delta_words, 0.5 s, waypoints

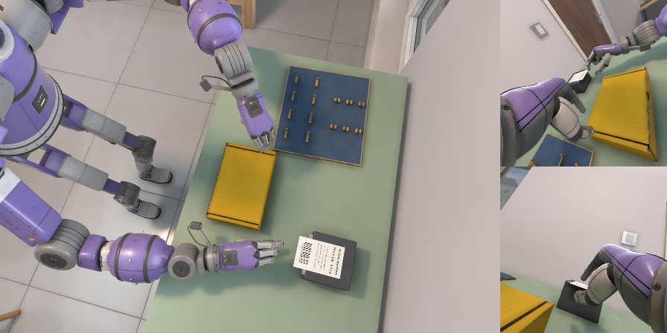R 37 825 76, 83 52 22, 55 -82 -14, 13, tips 15 27 124, 15 66 125, 6 43 74, -10 40 66. L -3 789 331, 11 98 -18, -43 21 88, 17, tips 15 -24 124, 15 -69 125, 6 -44 74, -10 -40 66. Base. Camera 912, -3 95 32, 100 3 0

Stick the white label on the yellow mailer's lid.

R right 25 down 8 near 10 tipaway 0 open 1t500500500i500500500m500500500r500500500 L right 5 up 2 near 5 tipaway 2 cw 3 tipleft 2 close 1t500500500i500500500m500501500r500500500 B500500500
